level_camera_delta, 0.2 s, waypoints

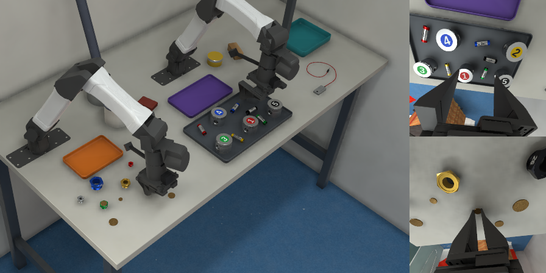R -42 1382 1186, 11 99 -9, 65 0 76, 14. L 265 1277 1546, -4 100 0, 73 3 68, 75. Camera 1395, 6 69 72, 100 -9 0

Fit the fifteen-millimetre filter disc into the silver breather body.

R494488501500500501496 L500500500
